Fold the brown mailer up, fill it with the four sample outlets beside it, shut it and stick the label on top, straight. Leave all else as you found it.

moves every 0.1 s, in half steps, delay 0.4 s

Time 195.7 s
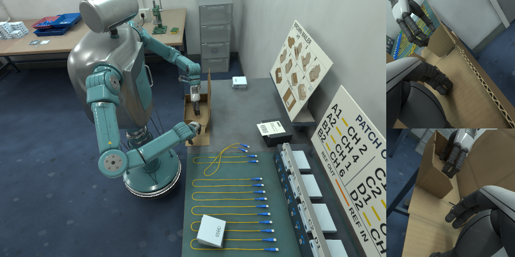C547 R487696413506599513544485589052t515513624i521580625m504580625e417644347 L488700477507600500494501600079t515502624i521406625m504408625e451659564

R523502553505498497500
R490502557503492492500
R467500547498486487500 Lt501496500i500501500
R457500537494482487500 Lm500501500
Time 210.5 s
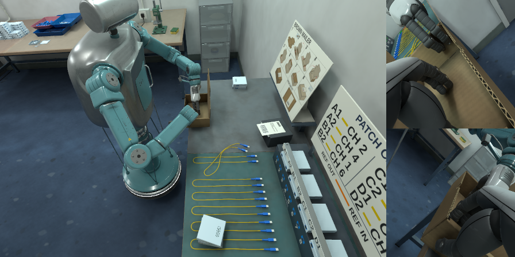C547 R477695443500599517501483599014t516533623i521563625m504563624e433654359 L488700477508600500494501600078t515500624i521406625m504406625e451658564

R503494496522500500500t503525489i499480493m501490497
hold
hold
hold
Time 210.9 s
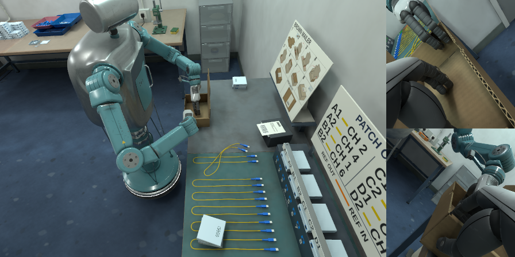C547 R477695442500592539501461592013t516536623i521563625m503564625e426655357 L488700477508600500494501600078t515500624i521406625m504406625e451658564

Rt503525489i498485494m500495498
hold
hold
hold
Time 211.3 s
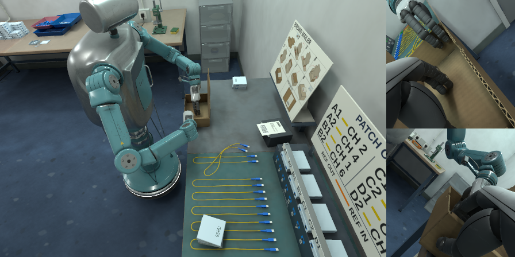C547 R477695442500589545501455589009t516536623i522559625m504560624e423656358 L488700477508600499494501600079t515500624i521406625m504406625e451658564

R502498500 L500508500t500501500i500499500m500499500
R502500500 L503498492t500506500i500495500m500494500
R500502500 L511496475t500511499i500491500m500490500
L515496460t500510499i500489499m500489500
L516496454t500507499
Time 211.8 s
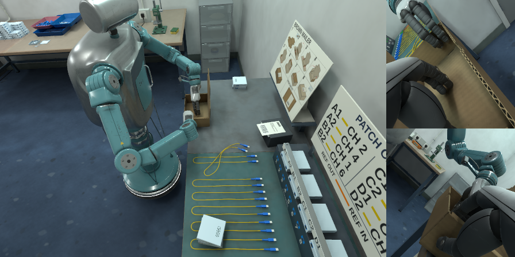C547 R477695442500589545501455589008t516536623i521558625m504560624e423656358 L488700477508600499494501600079t515500624i521406625m504406625e451658564

R500504500 L514498454
L511502463
L507504473
L503504482
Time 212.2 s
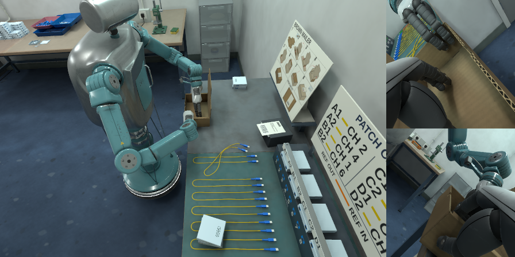C547 R477695442500589545501455589007t516537622i521559625m504560624e423656358 L490699471507600500494500600096t515510623i521396625m504396625e454659559

L500502488
L500502490
L499502492
hold
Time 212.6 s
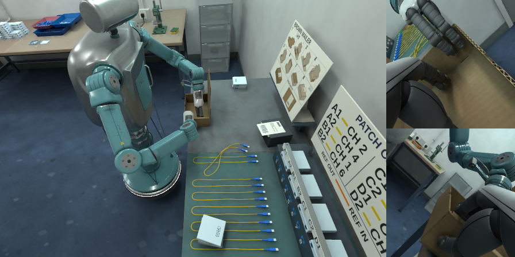C547 R477695442500589545501455589007t516537622i521559625m504560624e423657358 L492699464507600501494500600096t515512623i521394624m504394625e457659551

hold
hold
L501500496
hold
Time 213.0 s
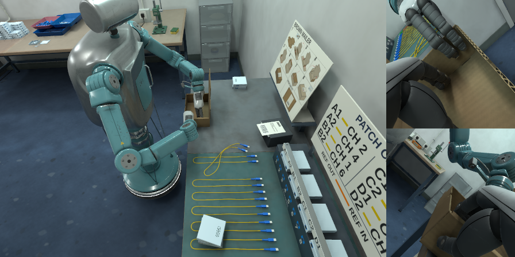C547 R477695442500589545501455589007t516537622i521559625m504560624e423657358 L492700462507600500494500600096t515512623i521394624m504394625e458660550

L499500494m501499500
hold
hold
L500500498
Lm500498500
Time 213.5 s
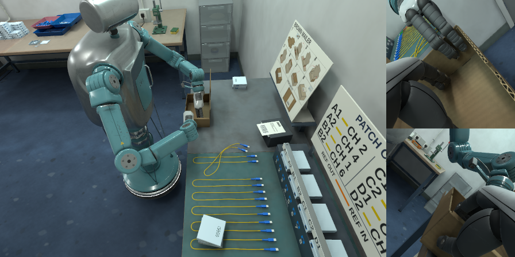C547 R477695442500589545501455589007t516537622i521560625m504560624e423657358 L492700461507600500494500600096t515512623i521394624m504394625e458660549

hold
L500500502t500497501i500502501m500502500
L498498510t500492501i500508501m500508499
L496496522t500492502m500501500
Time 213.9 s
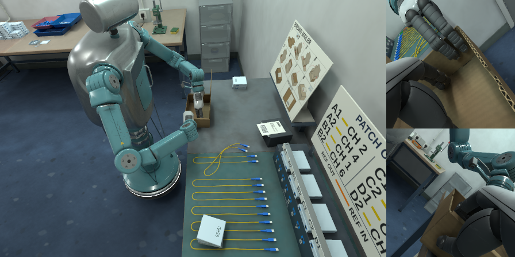C547 R477695442500589545501455589007t517537622i521560625m504560624e423657358 L492700461507600500493500600096t515512623i521394624m504394626e458660548

L493496529t500491502i500505501m500504500
L492498533t500482503i500508501m500507501
L491498539t500497500i500495498m500505500
L488500545i500498498m500504500
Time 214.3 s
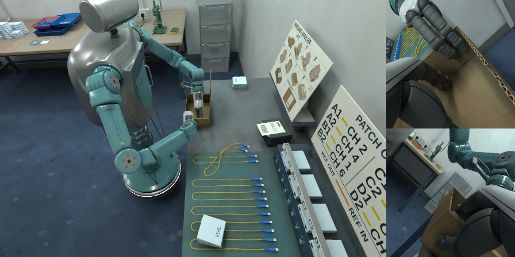C547 R477695442500589545501455589007t517538622i521560625m504560624e423657358 L492699463507600501494500600089t515506624i521403627m504399625e457659551

L489506539m500502500
Rt501523490i499484493 L493512527t501500500i500495499
L498514514t501484500i500503501m500507499
L499516506t500500499i500501499m500501500
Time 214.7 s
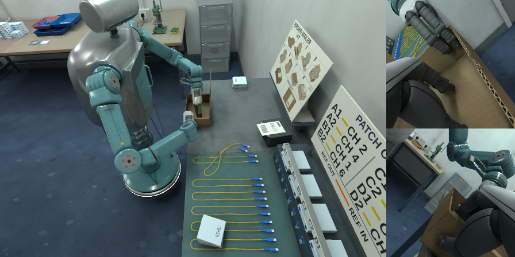C547 R477695442500589545501455589007t517538622i521560625m504560624e423657358 L490699470508600500494500600074t515496626i521409628m504403626e455659556

R500498500 L500518502t500492501i500505500m500502500
Rt502525489i499483493m501494498 L500518502t501480500i500514500m500506500
Lt501476500i500515501
Lt501480500i500513501m500505500
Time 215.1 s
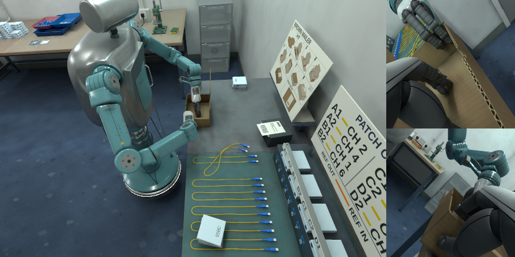C547 R477695442500589545501455589006t516538622i521559624m504560624e423657358 L489700475508600500494500600077t515498625i521404627m504408625e452659562

Lt501489500i500508500m500499500
Lt501498500i500504500m500496500
R502498500500500500500 Lt501503500i500501500m500495500
R502498502494504501500 Lt501504500i500499500m500496500
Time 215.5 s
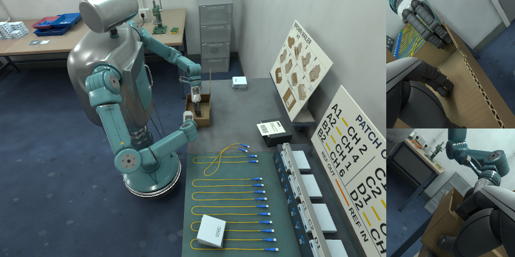C547 R477695442500589545501455589006t516538623i521559624m505559624e423657358 L489700475508600500494500600065t515492625i521410626m504413625e453659561

R501498504486508499500 Lt501505499i501498499m500497500
R501498504484512501500 Lt501506499i501497499
R501498506482510501500e514482490 Lt501507499i501496499
R503502509473504501500 Lm500499500
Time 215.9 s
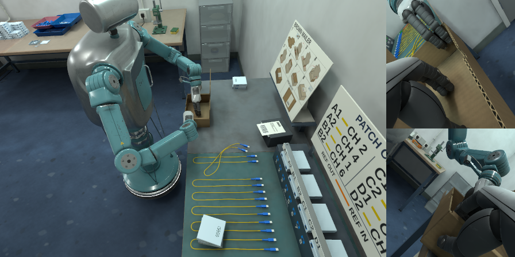C547 R477695442500590544501456590006t516538623i521559624m505559624e423657358 L489700475508600500494500600066t514491625i520411626m504409625e453659561

R503504509467498502500
R503504509463496503500 Lt501507500i500496500
R502506511463496503500t503526488i499485494m500494498 Lm500499500
R500508510463498503500
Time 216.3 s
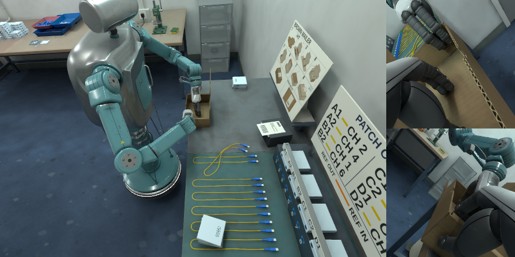C547 R477695443502596528508472596005t515538623i521557624m505559624e427653356 L489700475508600500494500600068t514492624i521410625m504407625e453659561

R501510508461498503500
R503514509463498501500
R503514507467500502500i500486495m499496499
R502514502479500502500 Lt501506500
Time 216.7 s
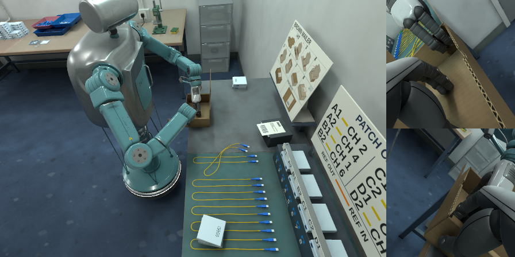C547 R477696443500600502506498600004t515538623i520556624m505557624e437652361 L489700475508600500494500600071t514494625i521410625m504406625e452659561

hold
R502512498496500501500
hold
hold
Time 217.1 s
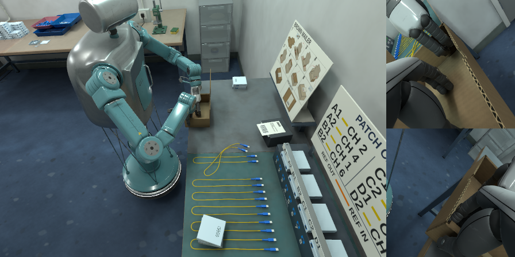C547 R477696444499598481506519598004t515537623i520555624m504556624e445653368 L489700475508600500494500600072t514494625i520409625m504406625e453659561

R502512498500500500500t502521491i500491496m500498499
R503510496504500501500t501507498i500497499m500499500
R503506494510498502500t500499500i500501500m500501500
R503500494516498501500t500499500i500501500m500501500
R503480492527500499500t500498500i500502500m500502500
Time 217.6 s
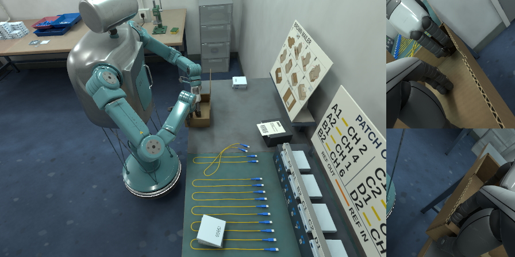C547 R477696444499598480506520598004t515537623i520555624m504556624e445653368 L489700475508600500494500600072t514494625i520409625m504406625e453659561

R504458489535500498500t500498500i500502500m500503500
R505450483539500499500t500494500i500506500m500506500
R509456475539500499500t500489500i500514500m500511500
R515466464535500498500t499484500i501521500m501519500
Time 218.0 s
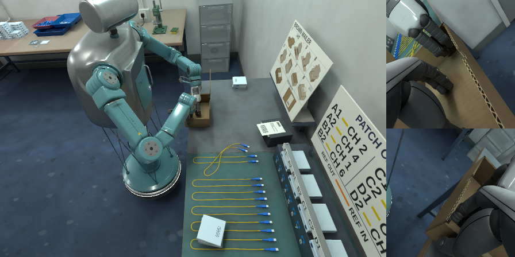C547 R477696444499599487505513599008t516535624i520557624m504558624e443653365 L489700475508600500494500600072t514494625i521409625m504406625e453659561

R518480455529500499500t499482501i501525500m501523500
R517502462518500499500t500485501i501514501m501516501
R512518478t500490500i500505500m500507500
R507516493i500498501
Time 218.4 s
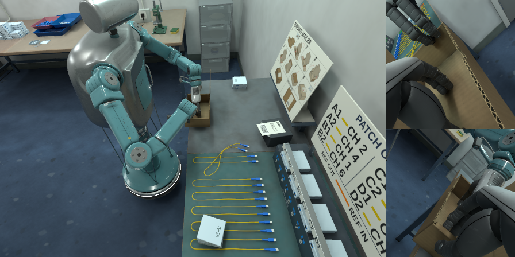C547 R479685440501598517505483598025t516527624i520568624m504567624e432648354 L489700475508600500494500600072t514494625i521408625m504406625e453659561

R502506498i500498500m500499500
hold
hold
R502510500
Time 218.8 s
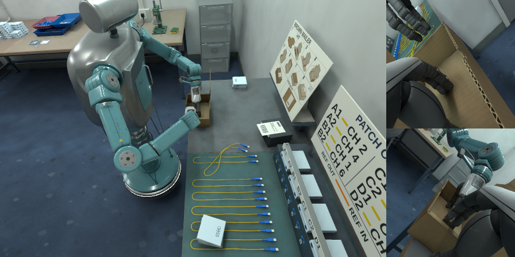C547 R481685434502596528505472596060t515511625i521586625m504585625e428647352 L489700475508600500494500600072t514495625i521409625m504406625e453659561

R502516498
R500520498
R501522496
R501526496m499498501
